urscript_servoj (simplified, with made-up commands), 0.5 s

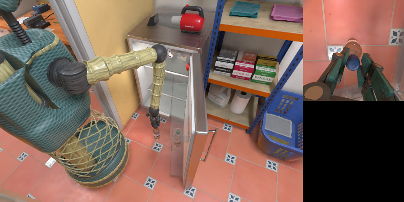R joints 81 19 0 98 166 -17 96, 448 -371 228, 1 2 -100, 98 -20 0, 28. Torso joints 492. Camera -233 -893 1541, 52 41 -75, 53 -84 -9
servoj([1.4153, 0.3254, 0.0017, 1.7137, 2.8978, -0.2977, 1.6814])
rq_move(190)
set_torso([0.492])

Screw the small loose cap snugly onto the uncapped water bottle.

servoj([1.3812, 0.3307, 0.0184, 1.6778, 2.8794, -0.2962, 1.8702])
rq_move(255)
set_torso([0.490])
